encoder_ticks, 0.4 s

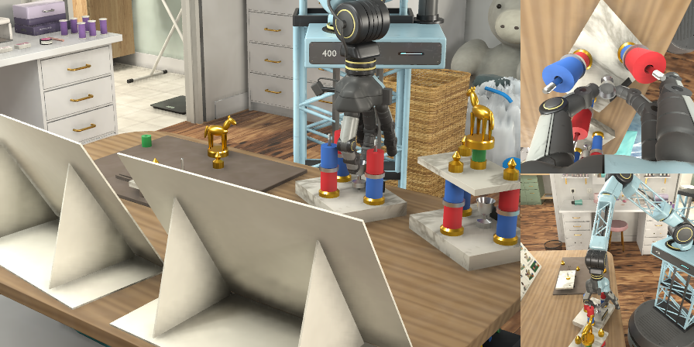R joints 37 49 52 109 -51 49 -113, 689 19 94, 0 1 -100, -91 42 0, 26, tips 0 -26 175, 30 102 174, 0 23 177, -30 97 176. Torso joints 505. Camera 2351 1 659, -94 -10 -34, -10 99 -2
2464,2607,2637,3286,1464,2604,766,26,0,-26,175,30,102,174,0,23,177,-30,97,176,505

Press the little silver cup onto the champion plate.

2461,2611,2633,3286,1461,2600,769,11,0,10,157,30,108,170,0,-29,146,-30,97,176,505
